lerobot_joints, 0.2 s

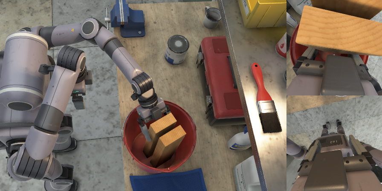R joints 161 15 -105 76 -24 111 -115, 270 -74 483, 0 0 -100, 0 -100 0, 94. L joints 115 -5 -102 57 121 -51 -5, 541 -160 281, 30 -60 -75, -89 -45 0, 93. Torso joints 416. Camera 368 -523 1449, 10 40 -91, 99 -10 7
{"right_j1.pos": 160.6, "right_j2.pos": 14.8, "right_j3.pos": -104.9, "right_j4.pos": 76.1, "right_j5.pos": -24.1, "right_j6.pos": 111.1, "right_j7.pos": -114.8, "right_grip.pos": 100, "left_j1.pos": 114.8, "left_j2.pos": -5.4, "left_j3.pos": -102.0, "left_j4.pos": 56.5, "left_j5.pos": 121.2, "left_j6.pos": -50.6, "left_j7.pos": -4.6, "left_grip.pos": 99, "t1.pos": 416.2}

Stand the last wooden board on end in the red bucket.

{"right_j1.pos": 160.6, "right_j2.pos": 14.7, "right_j3.pos": -104.9, "right_j4.pos": 76.1, "right_j5.pos": -24.1, "right_j6.pos": 111.1, "right_j7.pos": -114.7, "right_grip.pos": 100, "left_j1.pos": 114.9, "left_j2.pos": -5.2, "left_j3.pos": -101.8, "left_j4.pos": 56.6, "left_j5.pos": 121.2, "left_j6.pos": -50.8, "left_j7.pos": -4.6, "left_grip.pos": 100, "t1.pos": 416.3}
